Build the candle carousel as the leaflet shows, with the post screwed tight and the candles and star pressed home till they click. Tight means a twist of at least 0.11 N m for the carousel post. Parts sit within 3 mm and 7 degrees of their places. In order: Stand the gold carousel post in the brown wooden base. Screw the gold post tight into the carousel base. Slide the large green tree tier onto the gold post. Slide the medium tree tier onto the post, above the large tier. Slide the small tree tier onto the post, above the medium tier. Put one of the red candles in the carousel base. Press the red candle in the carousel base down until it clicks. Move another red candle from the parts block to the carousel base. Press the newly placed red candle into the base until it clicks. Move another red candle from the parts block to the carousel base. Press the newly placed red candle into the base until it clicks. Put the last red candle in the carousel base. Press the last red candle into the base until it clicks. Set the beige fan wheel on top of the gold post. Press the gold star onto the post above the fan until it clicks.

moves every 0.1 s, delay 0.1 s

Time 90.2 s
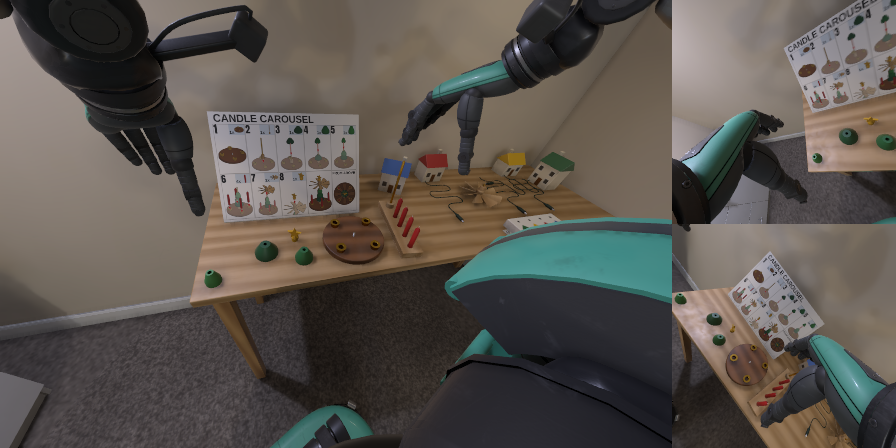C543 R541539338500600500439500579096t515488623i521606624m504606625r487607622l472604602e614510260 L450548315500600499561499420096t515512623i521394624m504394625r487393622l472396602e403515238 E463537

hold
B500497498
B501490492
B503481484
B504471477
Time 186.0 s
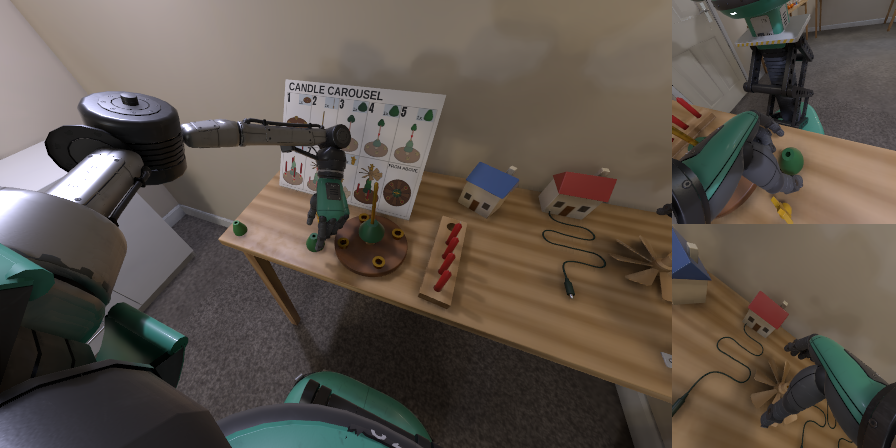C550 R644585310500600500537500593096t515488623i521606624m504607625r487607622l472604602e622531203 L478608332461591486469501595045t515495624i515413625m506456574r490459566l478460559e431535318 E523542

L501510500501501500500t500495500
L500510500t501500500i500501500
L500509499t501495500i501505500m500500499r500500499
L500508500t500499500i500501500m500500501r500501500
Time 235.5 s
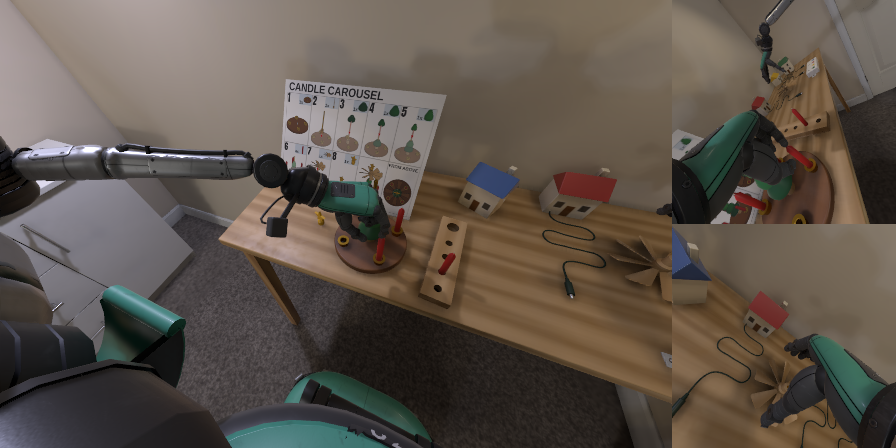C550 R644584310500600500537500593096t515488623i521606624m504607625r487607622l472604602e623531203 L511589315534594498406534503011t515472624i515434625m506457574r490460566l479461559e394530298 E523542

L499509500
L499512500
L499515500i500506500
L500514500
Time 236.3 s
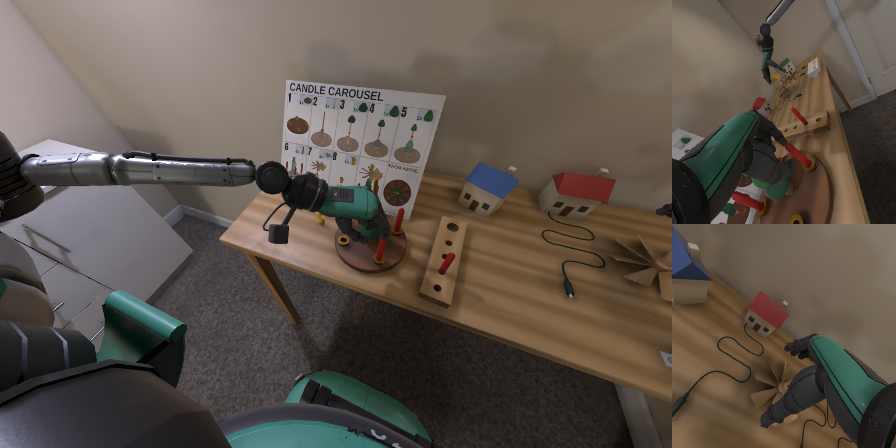C550 R644584310500600500537499593096t515488623i521606624m504607625r487607622l472604602e623532203 L511591316537593500407537504012t515472624i515432625m506457574r490460566l479461559e394532298 E523542

L500509500t500506500i501501500
L499497500t500511500i501494500e503493502
L502482500499498504500i501492500
L509464498500492504500i500491500
L514457495500487505500
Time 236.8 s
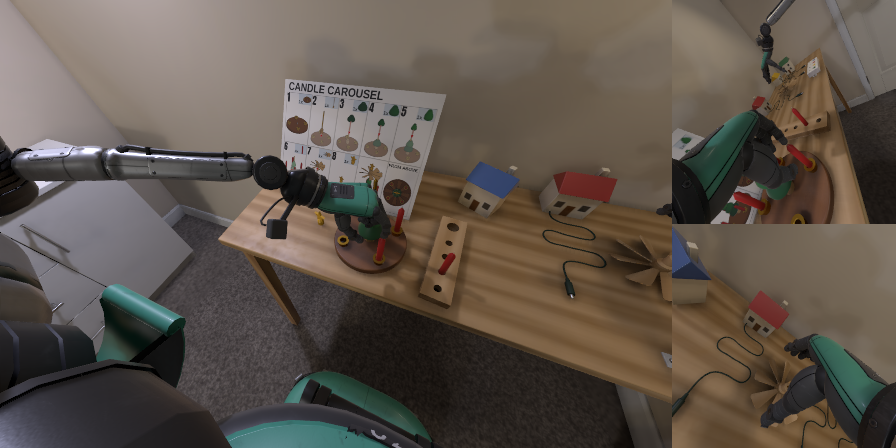C550 R644585309500600500537500593096t515488623i521606624m504607625r487607622l472604602e622531202 L511588315534594499406534502023t515481624i516428626m506457574r490460566l479461559e394529297 E523542

L518463494500484505500i499498500
L521469495499483505500
L525476495498480506500e529482520
L533485493498476506500e545485528
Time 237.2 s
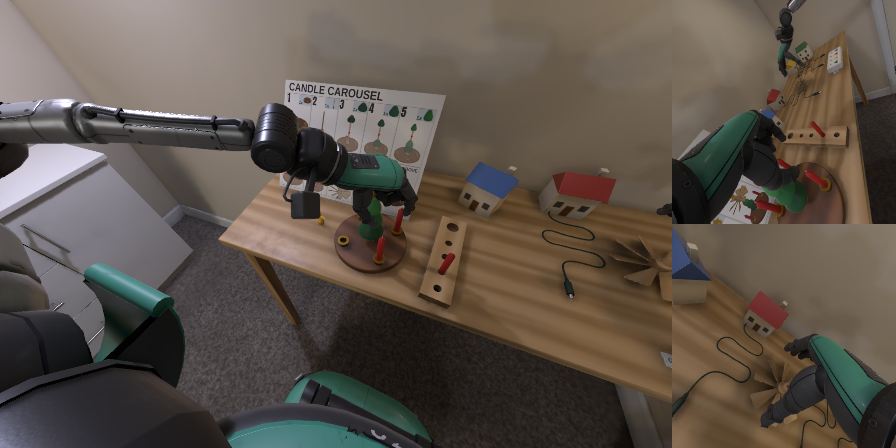C550 R644584310500600500537500593096t515488623i521606624m504607625r487607622l472604602e622531203 L518572314526596505405527482028t515483624i515423626m506457574r490460566l479461559e399519301 E523542

L540492492497473505500e561483531
L543497491497472505500e573480527
L541505491496473505500e578481518
L537520491495473506500
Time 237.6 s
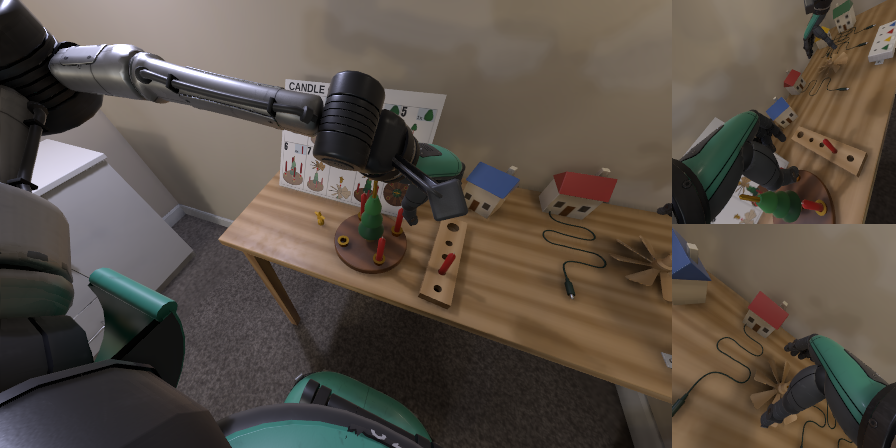C550 R644584310500600500537499593096t515488623i521606624m504607625r487607622l472604602e622531202 L533568311514599509417516447028t515483624i515423626m506457574r490460566l479461559e424511313 E523542

L530531493495475505500
L522537495496480503500
L514536498497486502500e537514501
L507530499498492501500e523511500
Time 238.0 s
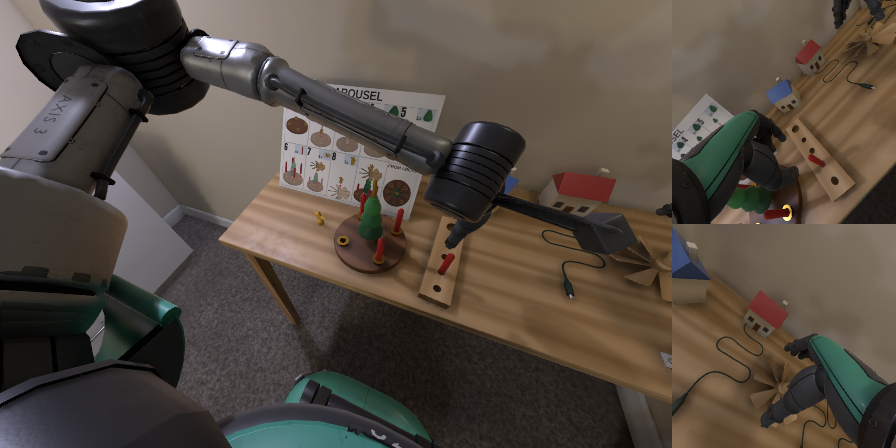C550 R644585310500600500537500593096t515488623i521606624m504607625r487607622l472604602e622532203 L546579308503600506440507420028t515483624i515423626m506457574r490460566l479461559e452511317 E523542

L502521500
L500509500500499500500
hold
L499500499
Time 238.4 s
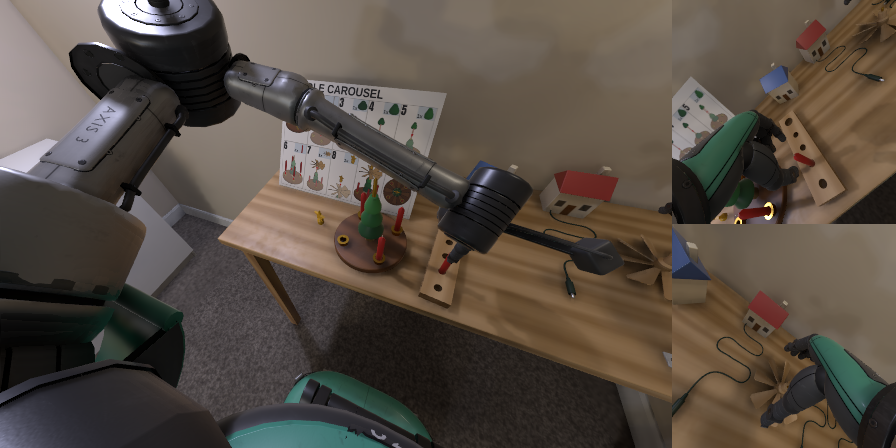C550 R644584309500600500537500593096t515488623i521606624m504607625r487607622l472604602e622531202 L548588308502600505447505416028t515483624i515423626m506457574r490460566l479461559e459514317 E523542

hold
L500504500t500495500i500506499
L500513500
L501520499t500495500i500506500
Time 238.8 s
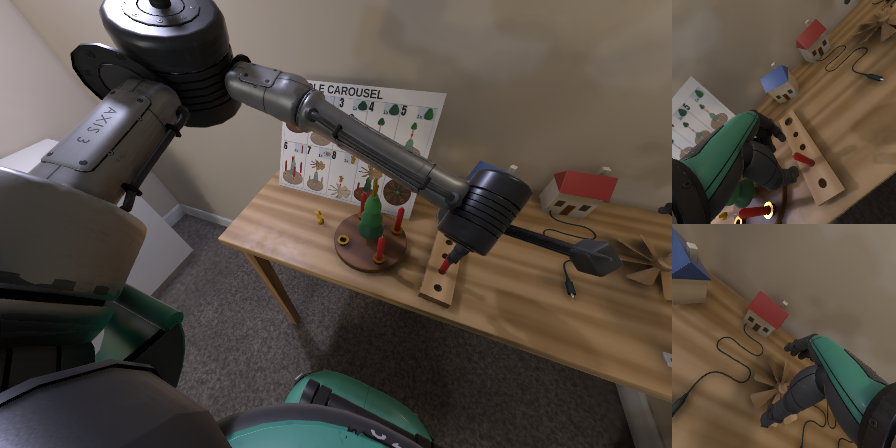C550 R644584309500600500537500593096t515488623i521606624m504607625r487607622l472604602e622531202 L548589308502600505447505416027t515482624i515424626m506457574r490460566l479461559e459515317 E523542

L501522499t500496500i500504500
L500520499t500496500i500504500
L500517499i500504500
L499512499t501500500i500501500e503505500
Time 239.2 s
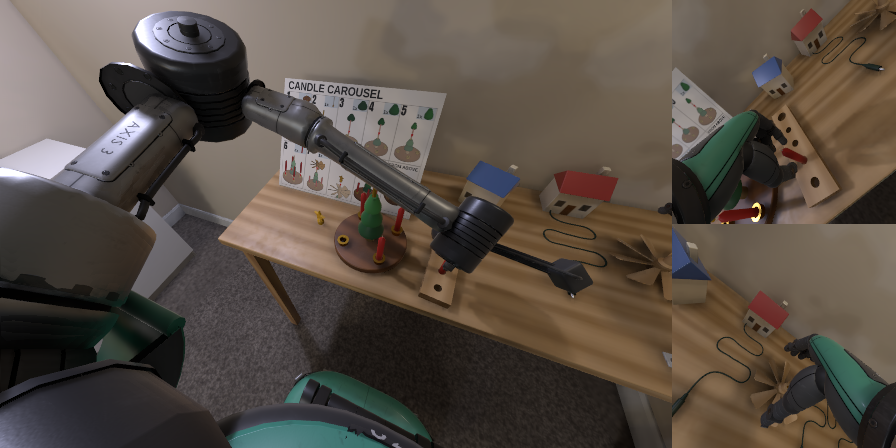C550 R644584309500600500537500593096t515488623i521606624m504607625r487607622l472604602e622531202 L548598307502600504447505416018t515476624i515430625m506457574r490460566l479461559e461520318 E523542

L499505500t501495499i501506499m500500499e502500499
Lt500501500i500501500m500499500
L500500500t500495499i500506499m500500499
Lt499501501i499499501m500500501
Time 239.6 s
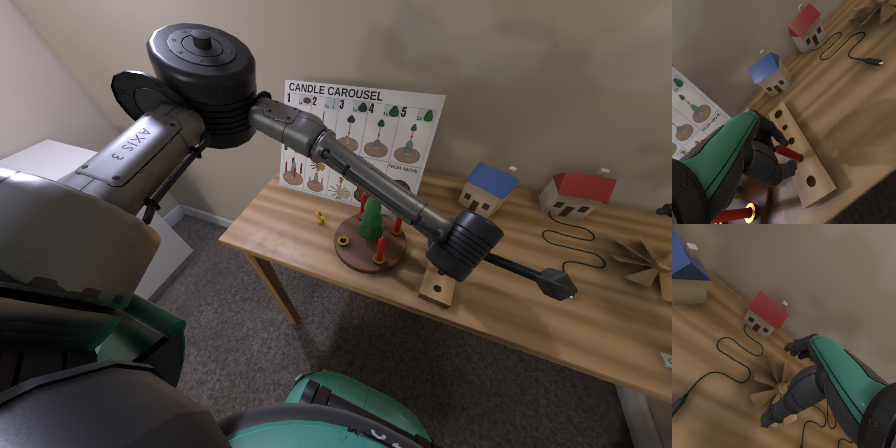C550 R644585310500600500537500593096t515488623i521606624m504607625r487607622l472604602e622531203 L548602308502600505447505416012t516473624i516435625m506457573r490460566l479461559e462522318 E523542

Lt500497500i500503500m500500501
Lt500497501i500503501
Lt500495500i501505500
Lt500496500i501505500
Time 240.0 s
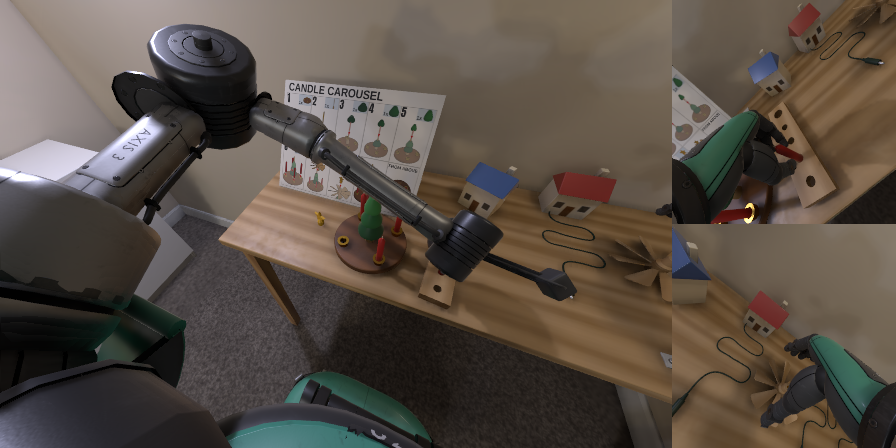C550 R644585310500600500537500593096t515488623i521606624m504607625r487607622l472604602e622531203 L548602308502600505447505416010t515471624i515436625m506457574r490460566l479461559e462522318 E523542

Lt500495500i501506500
Lt500496500i500505500
Lt500499499i500502499
Lt500493498i501508497m500500498r500500499l500500499
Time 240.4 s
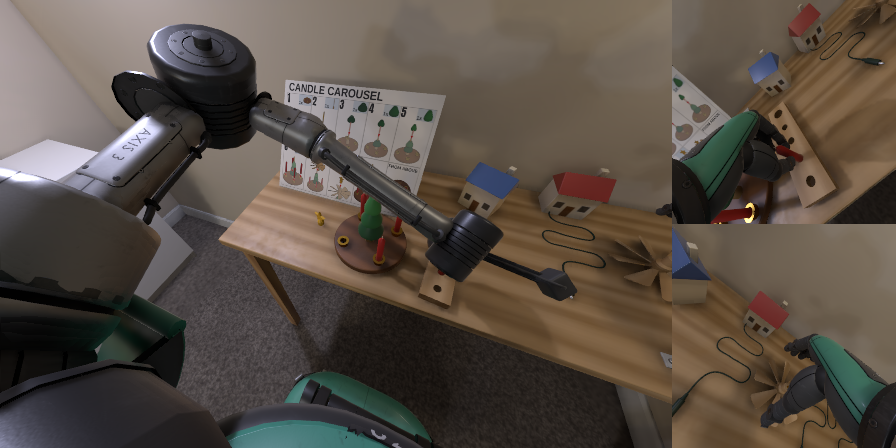C550 R644585310500600500537500593096t515488623i521606624m504607625r487607622l472604602e622532203 L548602308502600505447505416004t515467625i516441626m506457574r490460566l479461559e462522318 E523542

Lt501487496i502513495m500500497r500500497l501500497
Lt501484495i502515495
L500496500t502484494i503515494m500500497r500500497
L500489500m500500497r500500497l501500498
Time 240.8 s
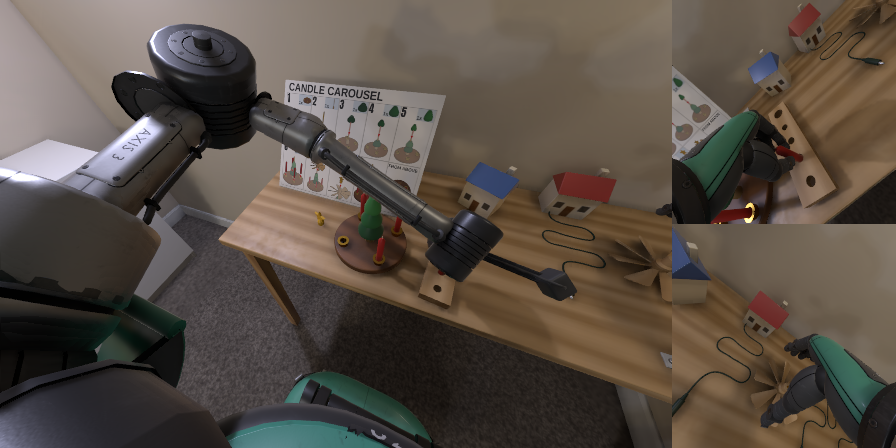C550 R644585310500600500537500593096t515488623i521606624m504607625r487607622l472604602e622531203 L548602308502600505447505416002t515466624i516443625m506456572r490460563l479461557e462522318 E523542

L500483500t502484495m500500497l500500498
L500481500m500500497r500500497l500500498
L499485500i501515494m500500497r500500497l500500498
L499492499
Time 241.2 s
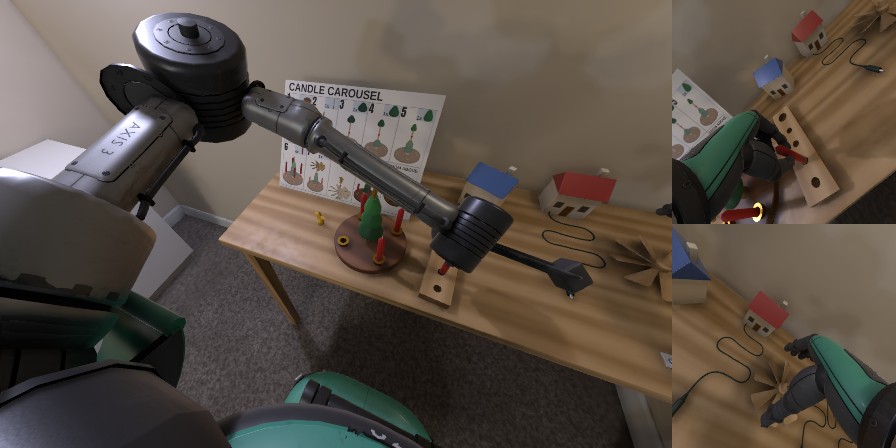C550 R644585310500600500537500593096t515488623i521606624m504607625r487607622l472604602e622532203 L548596308502600505447505416002t515466624i518443625m506456568r491460560l479461555e461519318 E523542

Lm500500497r500499498l500499498
hold
hold
L488493493500495500500m500499498r499499499l500499499e497492499
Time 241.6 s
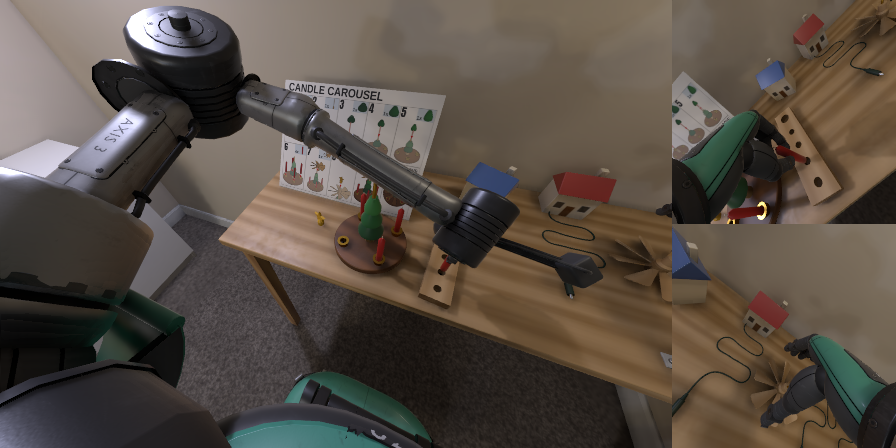C550 R644585310500600500537500593096t515488623i521606624m504607625r487607622l472604602e622531203 L548594308502600505447505416002t515466624i516443625m506456565r491459558l479460552e460518318 E523542

L474486487500488500500e492487499
L459482486499481500500e485490500
L448482489499476500500r500499499l500499499e480491500
L441487500500473501500e472492501
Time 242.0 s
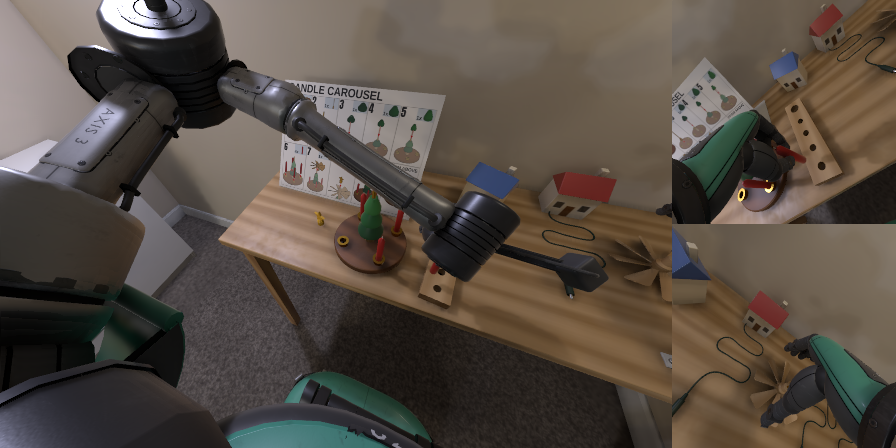C550 R644585310500600500537500593096t515488623i521606624m504607625r487607622l472604602e622531203 L538589303501600504461505408002t515466624i516443625m506455563r490459557l478459551e456514317 E523542

L440491510500472501500e467495500
L441495519499471501500e461500499
L444498526499472501500e457503498
L453500536499472501500e461505496
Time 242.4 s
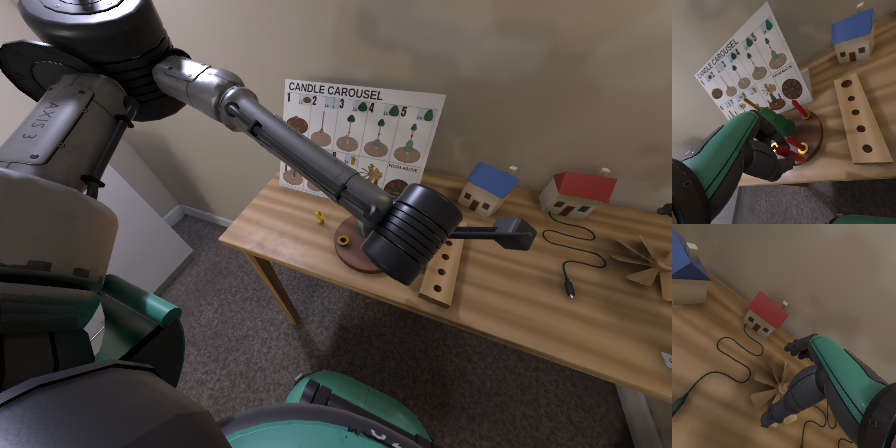C550 R644585310500600500537500593096t515488623i521606624m504607625r487607622l472604602e622531203 L513584306500600504501504400002t515466624i516443625m506455563r490458556l478458551e441512317 E523542

L465501545499473501500e469505495
L477505544500478501500
L487509536500484501500
L494516522500490500500
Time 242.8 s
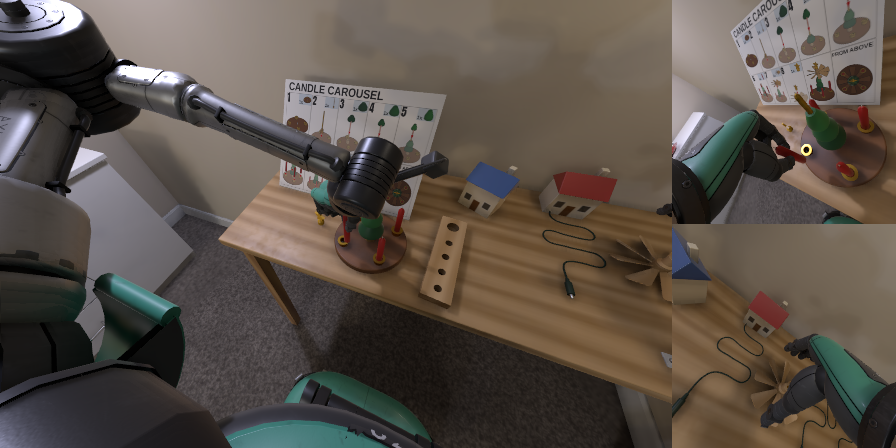C550 R644584309500600500537500593096t515488623i521606624m504607625r487607622l472604602e622531203 L497585323498600502538503407002t515466624i516443625m506455563r490458556l478458551e428515315 E523542

L497519509
L499513502501499500500
hold
hold
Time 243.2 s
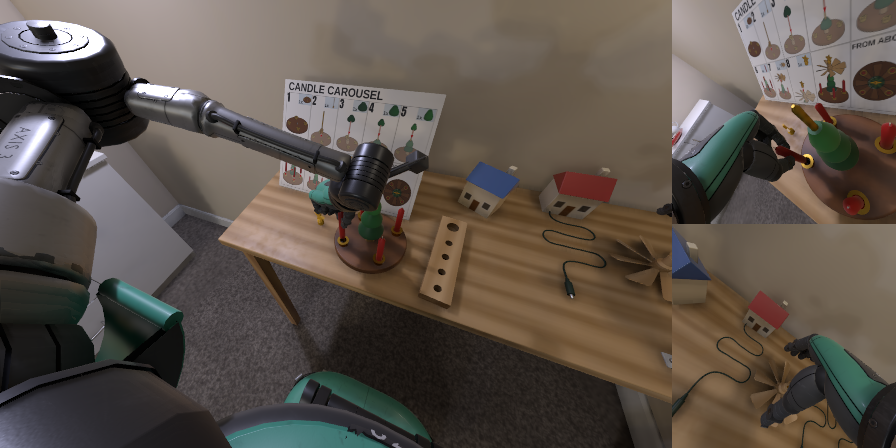C550 R644584309500600500537500593096t515488623i521606624m504607625r487607622l472604602e622531203 L495592329498600502546503411002t515466624i516443625m506455563r490458556l478458551e428518316 E523542

L500499500
L500500500
L500504500
L500508500
L501510500
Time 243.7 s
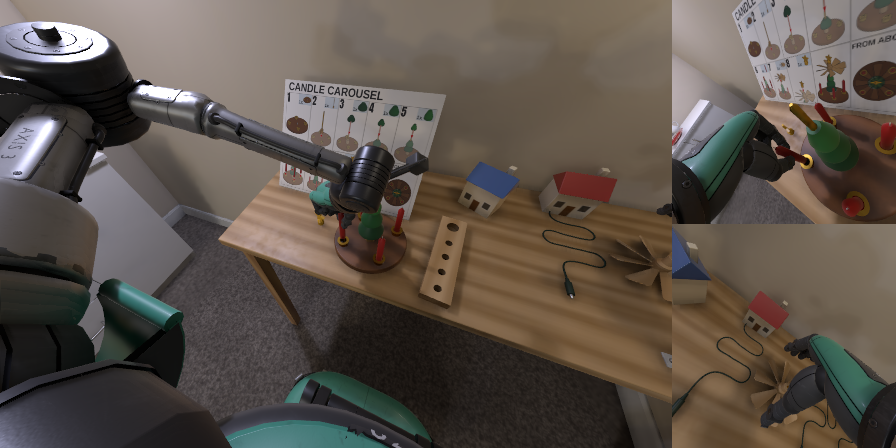C550 R644584309500600500537500593096t515488623i521606624m504607625r487607622l472604602e622531203 L495592329498600503546503411002t515466624i516443625m506455563r490458556l478458551e428519316 E523542

L501510500
L500510499
L500509499
L500505500
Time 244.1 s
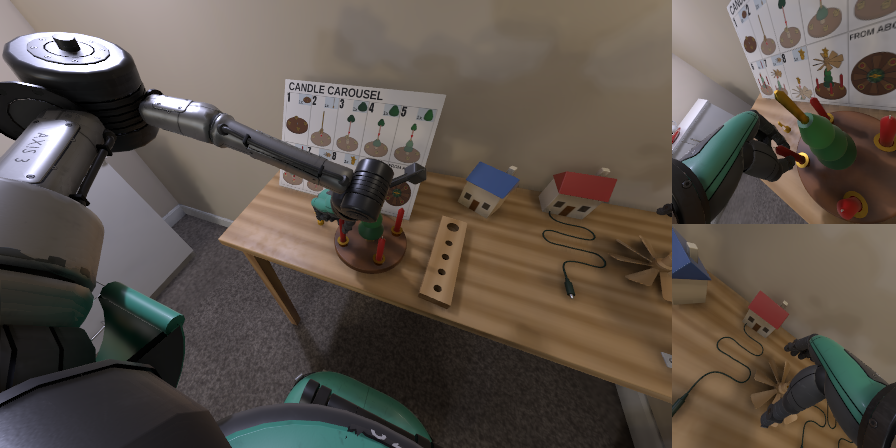C550 R644584309500600500537500593096t515488623i521606624m504607625r487607622l472604602e622531203 L495597329498600503546503411002t515466624i516443625m506455563r490458556l478458551e429521317 E523542

hold
hold
Lt501492498i501507498
Lt500501500i500501500
Li500499500
